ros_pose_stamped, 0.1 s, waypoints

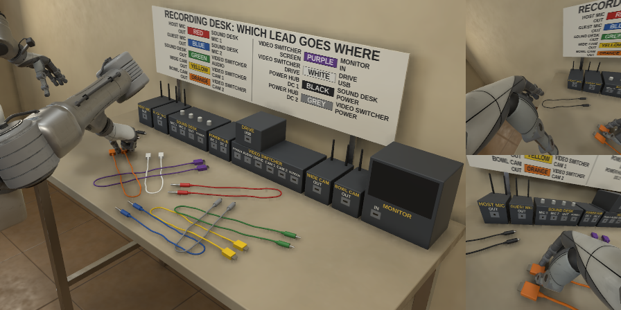R 618 247 876, 19 38 -91, 89 -46 -1, 6, tips 16 33 134, 19 64 135, 7 47 74, -11 44 66. L 500 438 1093, 27 -32 -91, -77 -64 0, 104, tips 9 10 133, 25 -112 135, 6 -113 135, -11 -113 131. Base. Camera -210 -1039 1609, 65 60 -45, 68 -73 0
right_pose: {position: {x: 0.6184, y: 0.2472, z: 0.8761}, orientation: {x: -0.834, y: -0.508, z: -0.183, w: 0.115}}
right_gripper: {position: 0.0061}
right_thumb: {thumb_x: 0.0157, thumb_y: 0.0333, thumb_z: 0.1340}
right_index: {index_x: 0.0188, index_y: 0.0638, index_z: 0.1349}
right_middle: {middle_x: 0.0068, middle_y: 0.0474, middle_z: 0.0743}
right_ring: {ring_x: -0.0106, ring_y: 0.0438, ring_z: 0.0657}
left_pose: {position: {x: 0.5004, y: 0.4382, z: 1.0934}, orientation: {x: 0.883, y: -0.415, z: 0.197, w: 0.091}}
left_gripper: {position: 0.1037}
left_thumb: {thumb_x: 0.0088, thumb_y: 0.0099, thumb_z: 0.1331}
left_index: {index_x: 0.0249, index_y: -0.1125, index_z: 0.1348}
left_middle: {middle_x: 0.0065, middle_y: -0.1126, middle_z: 0.1353}
left_ring: {ring_x: -0.0114, ring_y: -0.1132, ring_z: 0.1313}
base: {forward: 0.0000, left: 0.0000, turn_left: 0.000}

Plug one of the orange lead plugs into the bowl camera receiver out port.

right_pose: {position: {x: 0.6202, y: 0.2452, z: 0.8906}, orientation: {x: -0.834, y: -0.509, z: -0.183, w: 0.113}}
right_gripper: {position: 0.0000}
right_thumb: {thumb_x: 0.0194, thumb_y: 0.0637, thumb_z: 0.1215}
right_index: {index_x: 0.0225, index_y: 0.0359, index_z: 0.1218}
right_middle: {middle_x: 0.0069, middle_y: 0.0474, middle_z: 0.0694}
right_ring: {ring_x: -0.0106, ring_y: 0.0450, ring_z: 0.0607}
left_pose: {position: {x: 0.5008, y: 0.4385, z: 1.0931}, orientation: {x: 0.882, y: -0.420, z: 0.195, w: 0.090}}
